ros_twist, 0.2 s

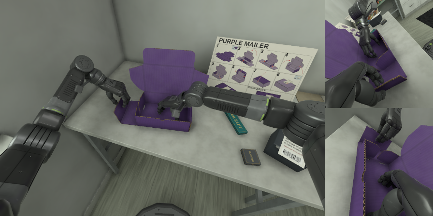R 530 1 17, 1 1 -100, 57 82 2, 80, tips 15 -1 124, 21 94 125, 4 94 125, -12 95 122, -27 95 107. L 560 229 59, 0 -5 -100, 1 100 -5, 15, tips 15 -32 124, 23 -62 125, 7 -61 125, -10 -40 66, -21 -39 60. Base. Head 3 44. Camera 109 5 545, 67 4 -74, 5 -100 0

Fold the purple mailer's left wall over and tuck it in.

right_twist: {linear: {x: 0.000, y: 0.000, z: 0.000}, angular: {x: 0.00, y: 0.00, z: 0.00}}
right_gripper: {position: 0.065}
right_thumb: {thumb_x: 0.000, thumb_y: 0.000, thumb_z: 0.000}
right_index: {index_x: 0.000, index_y: 0.000, index_z: 0.000}
right_middle: {middle_x: 0.000, middle_y: 0.000, middle_z: 0.000}
right_ring: {ring_x: 0.000, ring_y: 0.000, ring_z: 0.000}
right_little: {little_x: 0.000, little_y: 0.000, little_z: 0.000}
left_twist: {linear: {x: 0.000, y: 0.000, z: 0.000}, angular: {x: 0.00, y: 0.00, z: 0.00}}
left_gripper: {position: 0.006}
left_thumb: {thumb_x: 0.000, thumb_y: -0.013, thumb_z: 0.000}
left_index: {index_x: 0.000, index_y: 0.016, index_z: 0.000}
left_middle: {middle_x: 0.000, middle_y: 0.018, middle_z: 0.000}
left_ring: {ring_x: 0.000, ring_y: 0.000, ring_z: 0.000}
left_little: {little_x: 0.000, little_y: 0.000, little_z: 0.000}
cmd_vel: {linear: {x: 0.000, y: 0.000}, angular: {z: 0.00}}
head: {pan: 0.00, tilt: 0.00}
